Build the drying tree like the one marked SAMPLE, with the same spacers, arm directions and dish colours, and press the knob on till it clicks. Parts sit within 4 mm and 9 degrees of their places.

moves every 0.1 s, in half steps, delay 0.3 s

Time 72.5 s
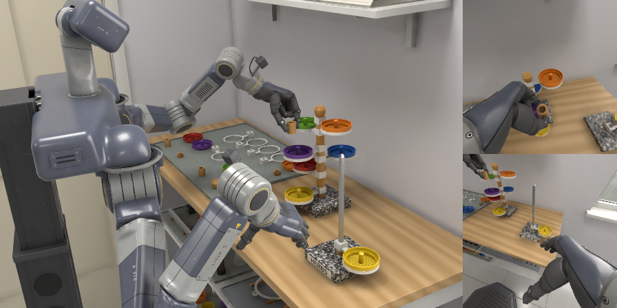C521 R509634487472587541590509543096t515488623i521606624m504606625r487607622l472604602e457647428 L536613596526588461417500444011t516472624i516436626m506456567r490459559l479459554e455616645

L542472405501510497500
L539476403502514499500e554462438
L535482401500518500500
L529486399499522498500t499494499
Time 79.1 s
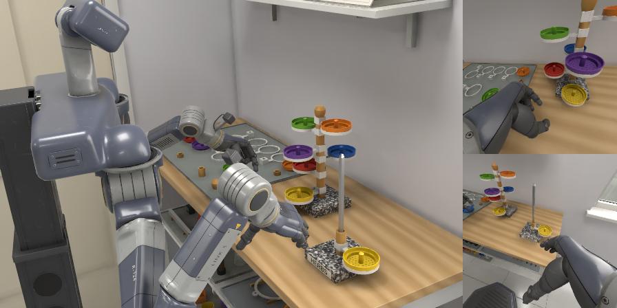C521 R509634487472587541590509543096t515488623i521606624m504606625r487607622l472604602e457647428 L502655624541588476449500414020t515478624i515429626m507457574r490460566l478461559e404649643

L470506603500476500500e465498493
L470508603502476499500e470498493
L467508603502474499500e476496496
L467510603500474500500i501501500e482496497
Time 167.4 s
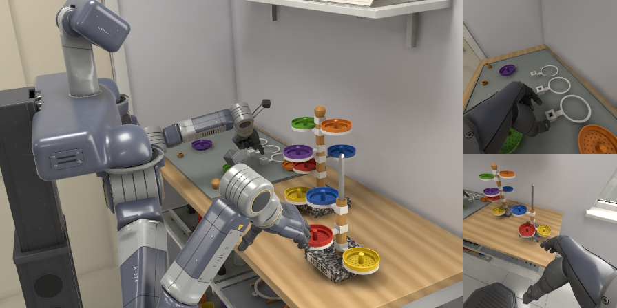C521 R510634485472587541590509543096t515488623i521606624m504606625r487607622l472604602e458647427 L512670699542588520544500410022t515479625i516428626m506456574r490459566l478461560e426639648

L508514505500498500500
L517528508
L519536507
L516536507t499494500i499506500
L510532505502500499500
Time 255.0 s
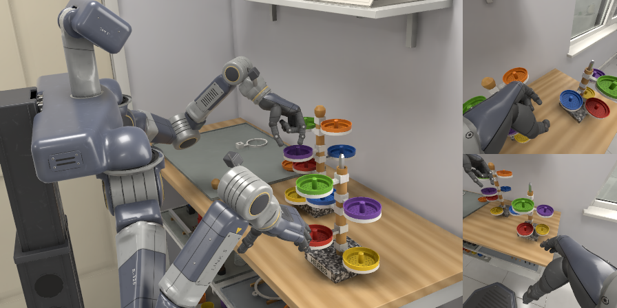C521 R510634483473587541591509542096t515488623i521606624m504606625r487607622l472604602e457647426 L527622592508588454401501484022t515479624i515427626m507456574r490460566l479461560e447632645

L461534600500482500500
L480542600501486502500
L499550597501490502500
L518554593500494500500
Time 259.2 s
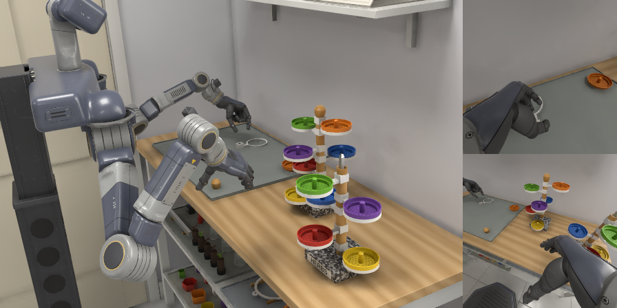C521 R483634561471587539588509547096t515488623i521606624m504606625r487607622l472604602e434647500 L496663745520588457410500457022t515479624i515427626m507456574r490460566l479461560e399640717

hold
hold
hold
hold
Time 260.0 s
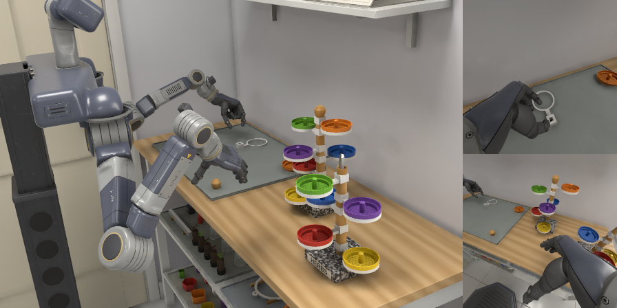C521 R481634567470587539588509548096t515488623i521606624m504606625r487607622l472604602e432647506 L493663751520588458410500456022t515479624i515427626m507456574r490460566l479461560e395640723

hold
L498512497
L495524496
L495526496
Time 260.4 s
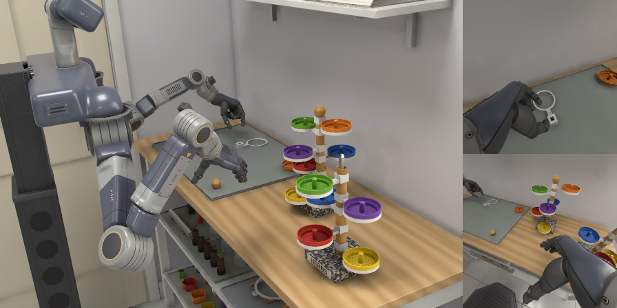C521 R481634567470587539588509548096t515488623i521606624m504606625r487607622l472604602e432647506 L493663751520588458410500456022t515479624i515427626m507456574r490460566l479461560e395640723

L496520498
L498512497502498499500
L499506498
hold
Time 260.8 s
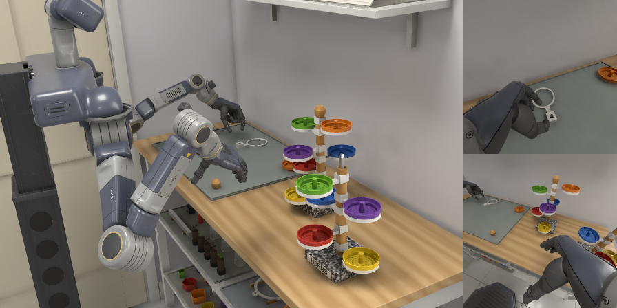C521 R481634567470587539588509548096t515488623i521606624m504606625r487607622l472604602e432647506 L493668750520588458410500456022t515479624i515427626m507456574r490460566l479461560e395642722

hold
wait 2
L503514489
L508528479
L510536478
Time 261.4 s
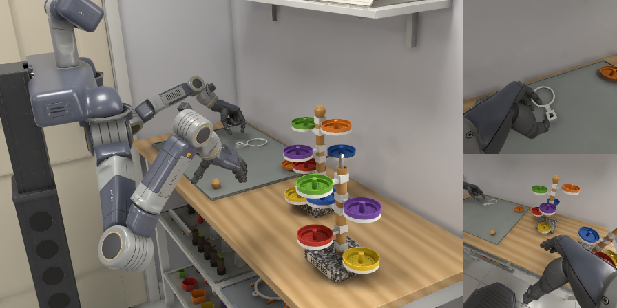C521 R481634567470587539588509548096t515488623i521606624m504606625r487607622l472604602e432647506 L493669750521588458411500455022t515479624i515427626m507456574r490460566l479461560e394643721

L508536483t500497500i499506499
L504534488t500496500
L502528492500502500500i500506500
L500516496t500497500i500504500
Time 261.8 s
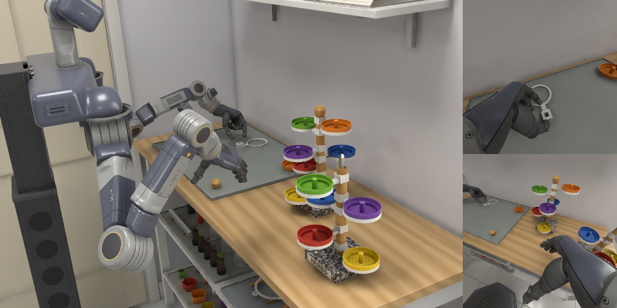C521 R481634567470587539588509548096t515488623i521606624m504606625r487607622l472604602e432647506 L495675747521588458411500455022t515479624i515428626m507456574r490460566l479461560e395647718

Lt500497500i500505500
Lt500497500i500505500
Lt500497500i500503500
L497502499t500496500i500500499
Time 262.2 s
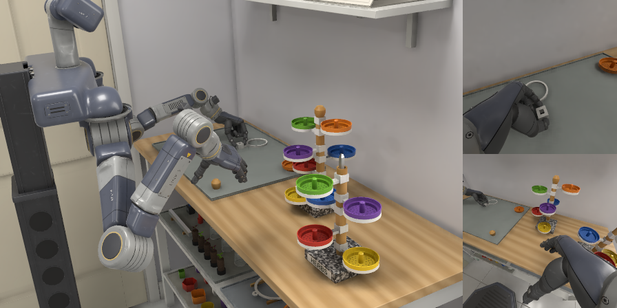C521 R481634567470587539588509548096t515488623i521606624m504606625r487607622l472604602e432647506 L496680745521588458410500456014t515474624i515434625m507456574r490460566l479461560e395648717

Lt500498500i501505499
Lt501492498i502512497m500500498r500500498l500500498
L497498499t501485496i503519495m500500497r500500497l501500497
L497474499t501483494i503520493m500500497r500500497
L499444494t501485496i502516495m500500497r500500497l501499497e498482515
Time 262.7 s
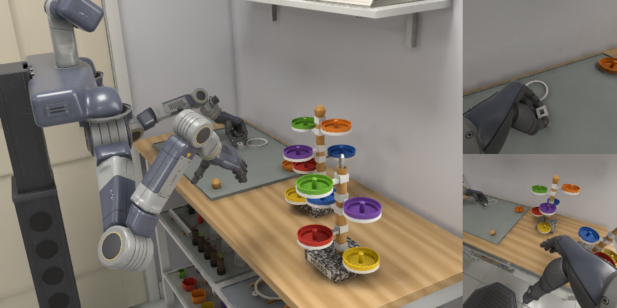C521 R481634567470587539588509548096t515488623i521606624m504606625r487607622l472604602e432647506 L496680745521588458410500456010t515472624i515436626m507456573r490460566l478461559e395648717

L504426469t500491497i501510497m500500497r500500497e497482514
L511424439500498500500t500493498i501508498m500500497r500500497l500500498e500490507
L517432417t501492498m500500497r500500497l500500498e504498500
L520440407t501489498i502511497m500500497l500499498e511500498
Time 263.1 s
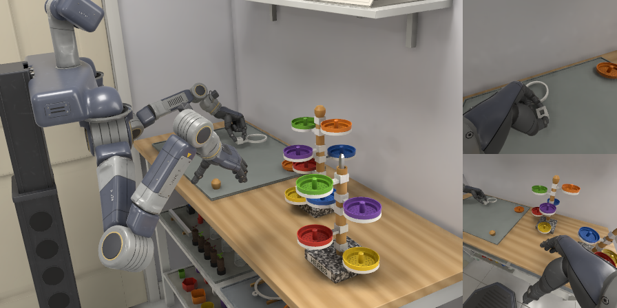C521 R481634567470587539588509548096t515488623i521606624m504606625r487607622l472604602e432647506 L496670743521588458410500456010t515472624i515438625m507456569r490460561l479460555e395645719

L521446402497498499500t501487497i502513496m500500497r500499497l500499498e517498497
L521448402t501485496i502514495m500500497l500499498
L520446403500498500500t502484495i503516494
L520446403t502482494i503518493m500499498r500499499l500499499
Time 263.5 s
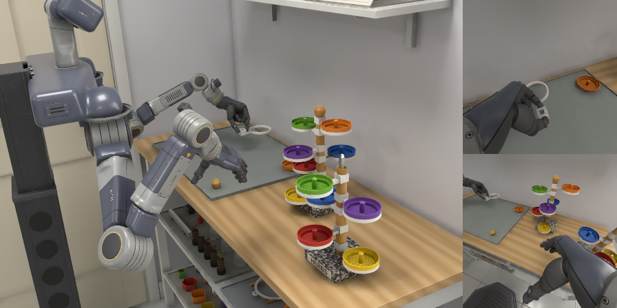C521 R481634567470587539588509548096t515488623i521606624m504606625r487607622l472604602e432647506 L501657723521588458411500454010t515472624i515438626m507456566r490460558l479459553e396645719

L520446403
L520446403499498498500i503517494r499499499e547474499
L520446403r499499499e552468496
L518446404e560462491
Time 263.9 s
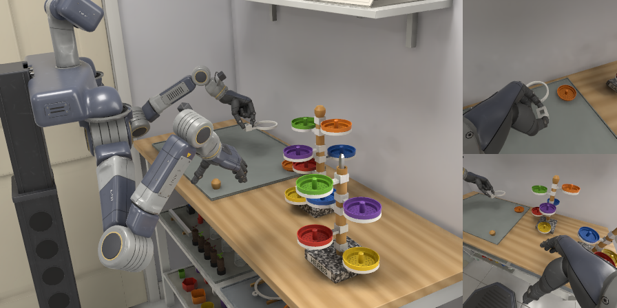C521 R481634567470587539588509548096t515488623i521606624m504606625r487607622l472604602e432647506 L505646702522589459411500453010t515472624i515438625m507455563r490458557l478458551e404643718

L519442406498498501500t501485496i501515495
L517440407t502483495i502517494r500499500
L517434410
L517432414
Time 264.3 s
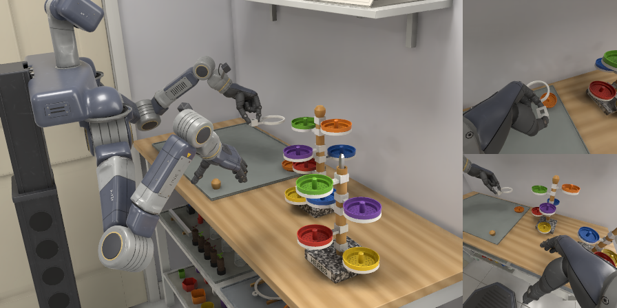C521 R481634567470587539588509548096t515488623i521606624m504606625r487607622l472604602e432647506 L510634681522588459412500452010t515471624i516438625m507455563r490458556l478458551e417635716

L517428417e566436466
L516424419t502485496i502515495e561430465
L515422422t501491498i500509497r500500499
L513418426t501493499i500508498
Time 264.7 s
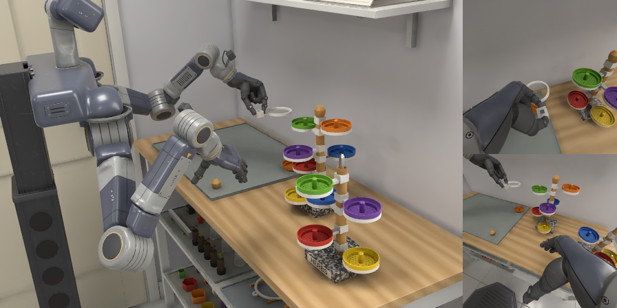C521 R481634567470587539588509548096t515488623i521606624m504606625r487607622l472604602e432647506 L515619662522588459412499452010t515471624i516438626m507455563r490457556l478458551e431623710

L512418429t501492498
L511424434501500497500i501507498
L508440448i501508498
L505458466
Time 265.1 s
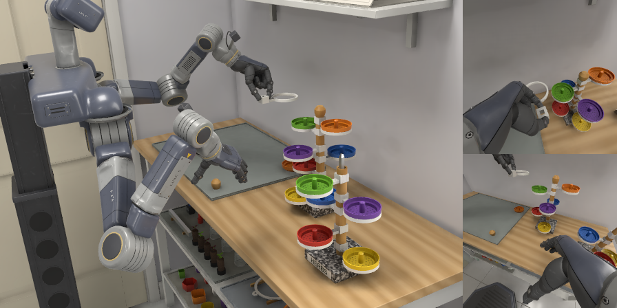C521 R481634567470587539588509548096t515488623i521606624m504606625r487607622l472604602e432647506 L518602645522588459412499452011t516472624i515438626m507455563r490457556l478458551e443608699

L500478486
hold
hold
hold
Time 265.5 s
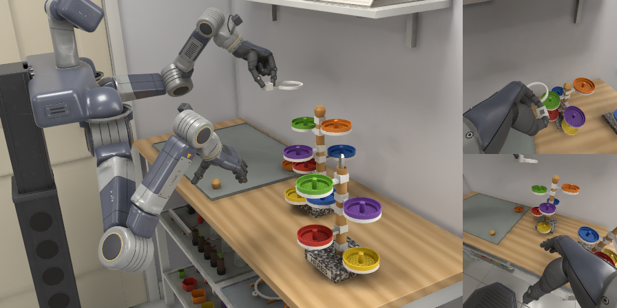C521 R481634566470587539588509548096t515488623i521606624m504606625r487607622l472604602e432647506 L520593637523588459412500452010t516472624i515437626m507455563r490457556l478458551e447599691

hold
hold
hold
hold
hold
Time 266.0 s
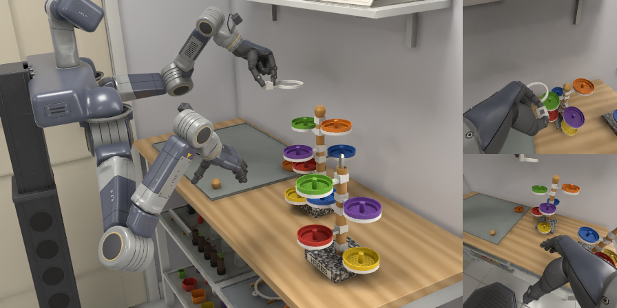C521 R481634567470587539588509548096t515488623i521606624m504606625r487607622l472604602e432647506 L520593637523588459412500452010t516472624i515437626m507455563r490457556l478458551e447600691

B500498500
B500491499
B501482498
B501472497
B501464496
B502456496
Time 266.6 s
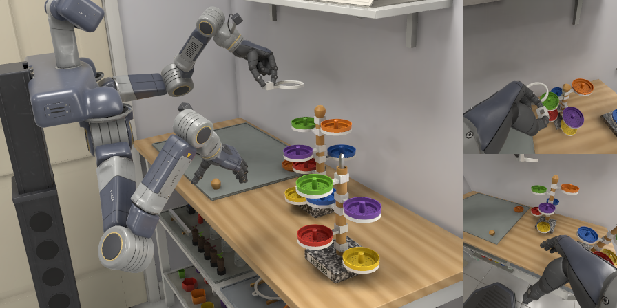C521 R482634564470587539588509547096t515488623i521606624m504606625r487607622l472604602e433647502 L521592635523588458412500452010t516472624i515437626m507455563r490457556l478458551e449600688

B502450495
B502445494
B502442494
B502440494
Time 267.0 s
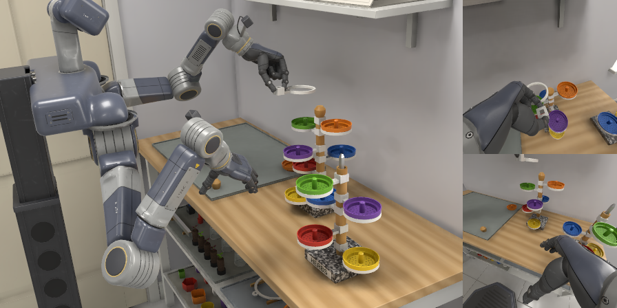C521 R489634545471587540588509546096t515488623i521606624m504606625r487607622l472604602e439647485 L529593615522588458412500453010t516472624i515437626m507455563r490457556l478458551e458600670

Lt500493498 B502439494
L497498502 B502439494
B502442494
B501446494
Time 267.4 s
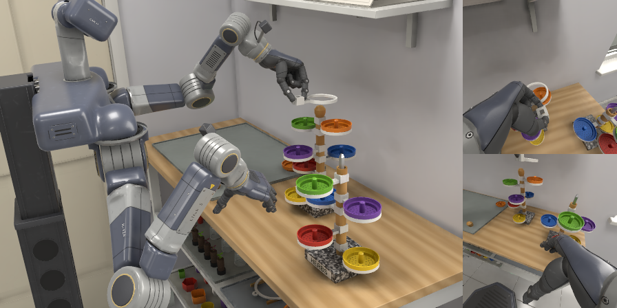C521 R499634519472587540589509545096t515488623i521606624m504606625r487607622l472604602e447647460 L540593588522588458411500455011t516472624i515437626m507455563r490457556l478458551e469600645

B501451495
B501458496
B502466496
B501474497
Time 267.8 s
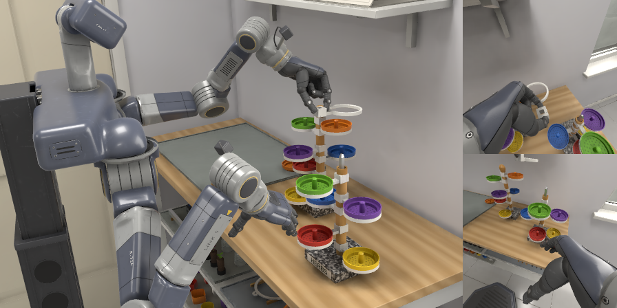C521 R507634494472587541590509543096t515488623i521606624m504606625r487607622l472604602e454647436 L549593563521588458410500456011t516472624i515437626m507455563r490457556l478458551e479600621

B501483498
B500492499
hold
hold
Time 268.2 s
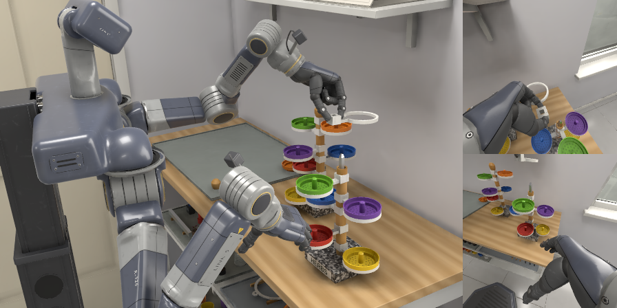C521 R511634482472587541590509542096t515488623i521606624m504606625r487607622l472604602e458647425 L554593550520588458410500457011t516472624i515437626m507455563r490457556l478458551e484600610

hold
hold
hold
hold
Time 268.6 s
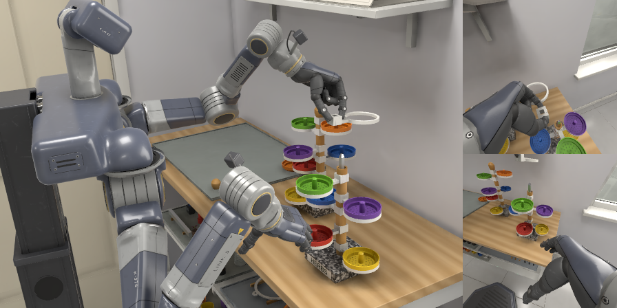C521 R510634483473587541590509542096t515488623i521606624m504606625r487607622l472604602e458647424 L553593551521588457410500457011t516472624i515437626m507455563r490457556l478458551e484600609

hold
hold
hold
L498512489
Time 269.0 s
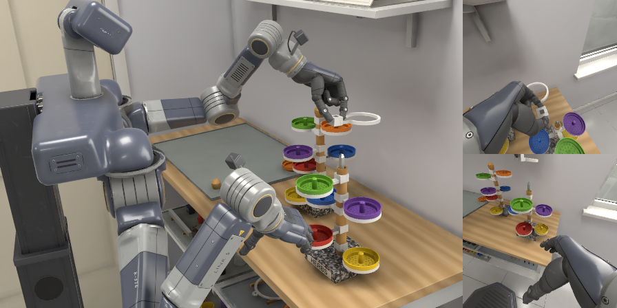C521 R511634482473587541590509542096t515488623i521606624m504606625r487607622l472604602e458647424 L554593550520588458410500457011t516472624i515437626m507455563r490457556l478458551e484600609

L501528476
L503540467500498500500
L502542466
L502534473500498500500
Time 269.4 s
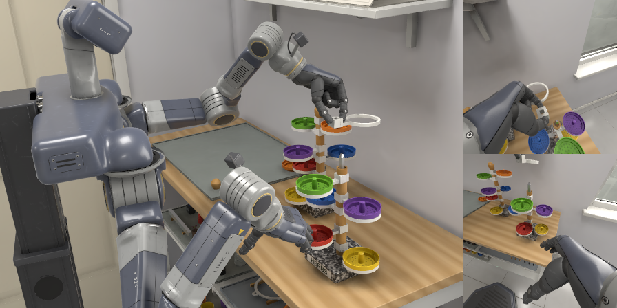C521 R511634482473587541590509542096t515488623i521606624m504606625r487607622l472604602e458647424 L554596547520588458410500457011t516472624i515437626m507455563r490457556l478458551e485601608

L500524481
L497512492
L496504498
hold
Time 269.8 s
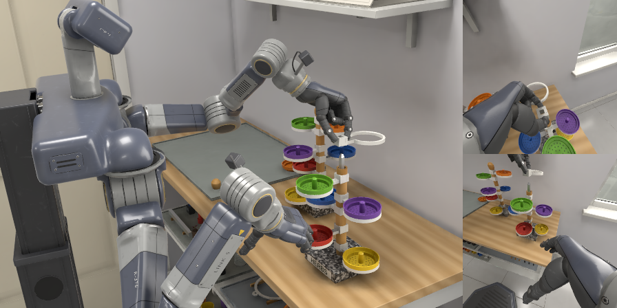C521 R511634482473587541590509542096t515488623i521606624m504606625r487607622l472604602e458647424 L555603541521588458410500456011t516472624i515437626m507455563r490457556l478458551e486606604

L498500501
hold
hold
L498512501501500494500
L498528501502500492500
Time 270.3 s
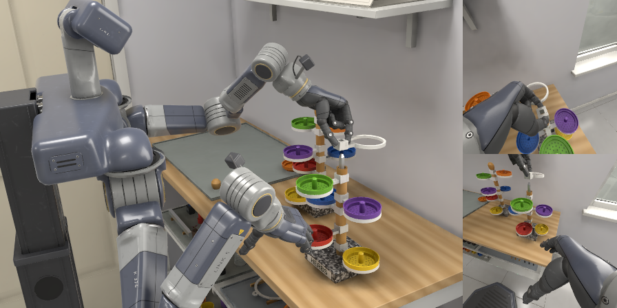C521 R511634482473587541590509542096t515488623i521606624m504606625r487607622l472604602e458647424 L555604541521588458410500456011t516472624i515437626m507455563r490457556l478458551e486606604

L498538501501500494500e492526514
L497540502501500497500
L496536500
L497528502
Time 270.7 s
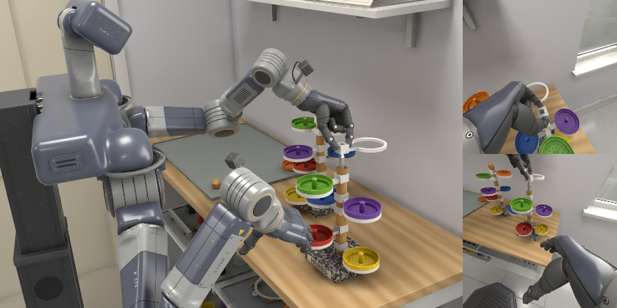C521 R511634482473587541590509542096t515488623i521606624m504606625r487607622l472604602e458647424 L556608540524588459410504456011t516472624i515437626m507455563r490457556l478458551e485610606

L498514501t499493498i501509497
hold
hold
L497498502
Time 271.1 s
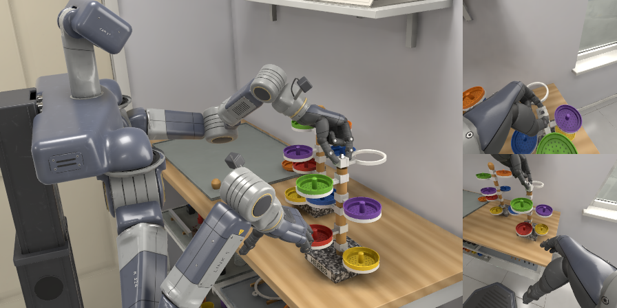C521 R511634482473587541590509542096t515488623i521606624m504606625r487607622l472604602e458647424 L556616540524588459410504456011t516472624i515438626m507455563r490457556l478458551e484614607

hold
hold
Lt500496499i501504499
L497496502t500499500i500500501
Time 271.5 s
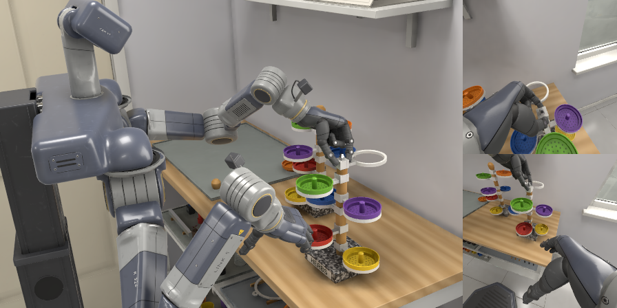C521 R511634482473587541590509542096t515488623i521606624m504606625r487607622l472604602e458647424 L556616540524588459410504456011t515473624i515438625m507455563r490457556l478458551e484614607

L497494502t500501500i500499500
L496492505t500503500i500498499
L488480522t500504500i500497499
L475470544500498500500t500499500i500501500
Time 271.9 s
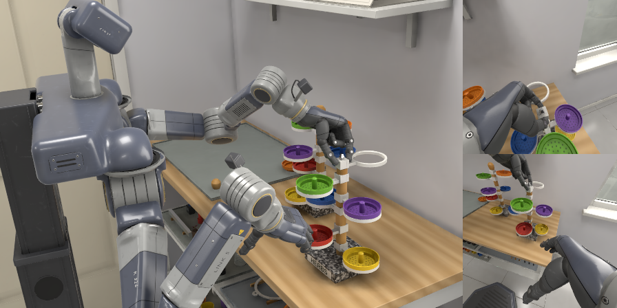C521 R511634482473587541590509542096t515488623i521606624m504606625r487607622l472604602e458647424 L556615540524588459410504456013t515473624i515436626m507455563r490457556l478458551e484614607

L465474569500496500500t500503500i500494500m500501503r500502502l500501502e480498550
L457484586500492500500t500501500m500501506r500501504l501502503e471506560
L451502596500488500500r500503505l501502506e462520564
L451516596499486503500m499500506r500501506l500501504e457530560
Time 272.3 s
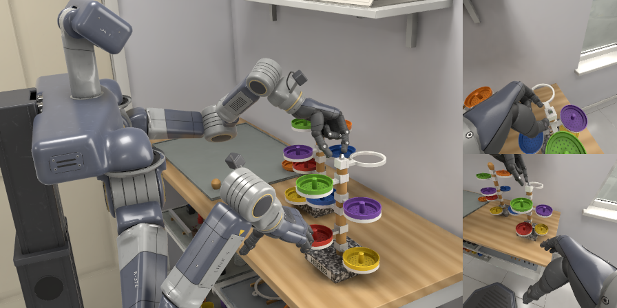C521 R511634482473587541590509542096t515488623i521606624m504606625r487607622l472604602e458647424 L552611549525588459411504455016t515475624i515434625m507455563r490458556l478459551e482613613

L454522597499484503500m499500506l500500502e452534558
L454522597500484500500i500499500r500500505l501500503e447536554
L453524595500484500500t501495500i500504500r500500502e442536550
L453524595499484503500t500499500i499502500m500500501r500500502e438534548
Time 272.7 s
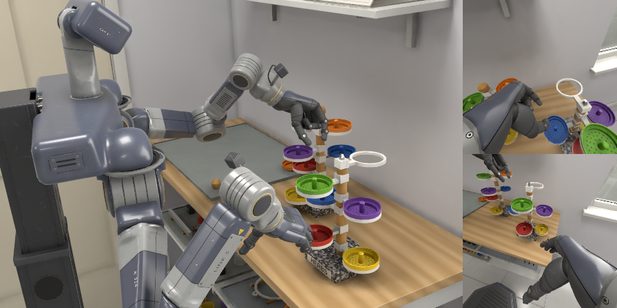C521 R511634482473587541590509542096t515488623i521606624m504606625r487607622l472604602e458647424 L542613570529588462416504446019t515477624i515429625m506456571r490460563l478460557e472619627

L453522595499484503500t500496500i500504500e437534542
L454522597501484502500t500502500i500499500e433534537
L454522597501482502500t500497500i500504499r500500499e431532533
L454524597498482501500t500501500i499500500r500499500e427534527
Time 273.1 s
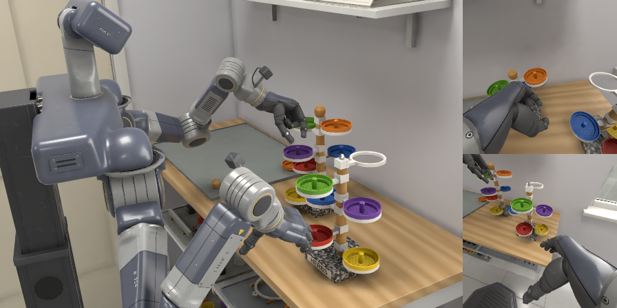C521 R510634482473587541590509542096t515488623i521606624m504606625r487607622l472604602e458647424 L532618591533588465423503436016t515474624i515431625m506457574r490460566l479461559e458627637

L460526595498484501500t500496499i500505499r500500499e429538518
L467530598501486502500t500501501i500500501r500500501e430536513
L477536599501486502500t500497500i500503500r500501500e434534508
L486540598500486500500t500502501i500498501e442532501
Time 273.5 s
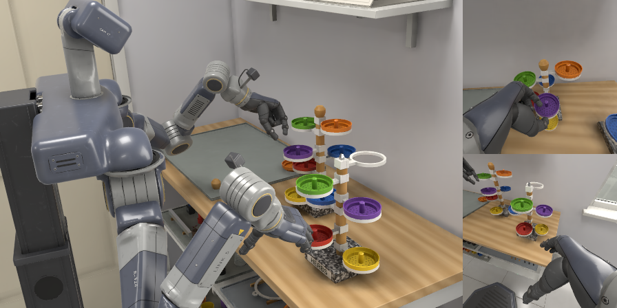C521 R510634482473587541590509542096t515488623i521606624m504606625r487607622l472604602e458647424 L523624612536588469432502426014t515473624i515433625m506456574r490460566l479461559e443635643

L495542595500486500500t500501500i500499500e452530495
L504546594500488500500i500499500e462524493
L513550593500490500500r500499500
L519552592500490500500t500499500i500501500
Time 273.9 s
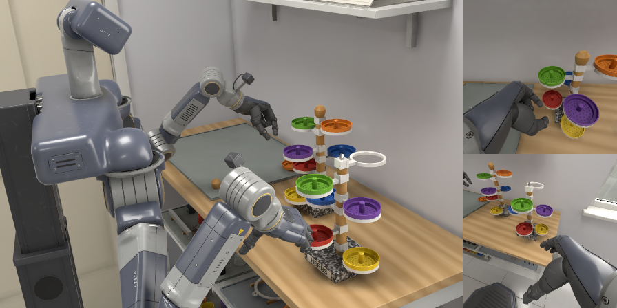C521 R510634482473587541590509542096t515488623i521606624m504606625r487607622l472604602e458647424 L520632634539588473440501420014t515473624i515433626m506456574r490460566l479461559e430642643

L524552588500490500500
L526554587500490500500
L526554587500490500500e503498501
L526552587500490500500i500501500e509492504
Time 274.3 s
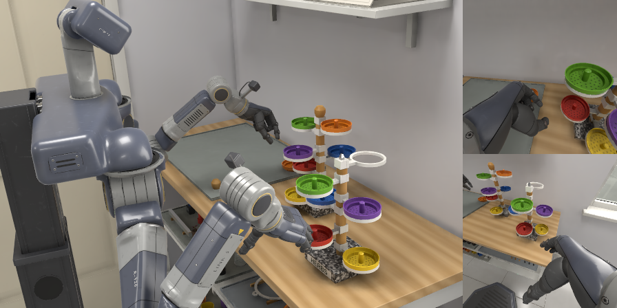C521 R510634482473587541590509542096t515488623i521606624m504606625r487607622l472604602e458647424 L525644654540588475446501416013t515473624i515433625m506456574r490460566l479461559e426646642

L526552587502490499500t500495499i500505499m500500499r500500499e517490504
L527552585502490499500t500501500i500501500m500500501r500500501
L526548580502492499500t500500501m500500501r500500501
L523540571500492500500
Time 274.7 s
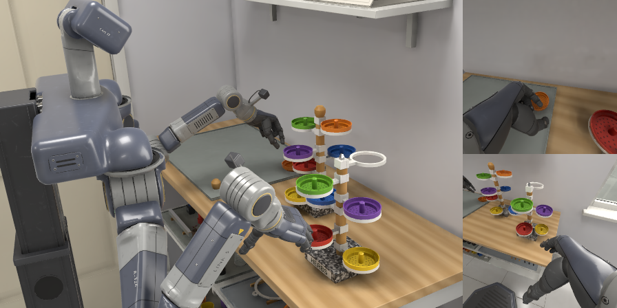C521 R510634482473587541590509542096t515488623i521606624m504606625r487607622l472604602e458647424 L531656674541588477452500412011t515472624i516435625m506456574r490460566l479461559e427645642

L517528551500494500500
L512514530501496497500
L506506513t500500499
L502500503
